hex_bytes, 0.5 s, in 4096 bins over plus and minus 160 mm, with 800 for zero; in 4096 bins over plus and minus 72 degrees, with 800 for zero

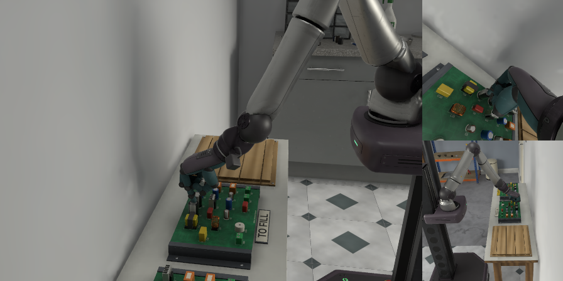R -43 528 886, -10 99 10, -98 -11 17, 0, tips 21 44 80, 17 47 124, 6 44 74, -10 40 66, -22 38 59. Base. Camera 586, 0 39 92, 100 1 0

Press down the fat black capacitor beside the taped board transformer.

7FB7E1840800800800FFF8008008008067F1800800800800800800800800800800800800800
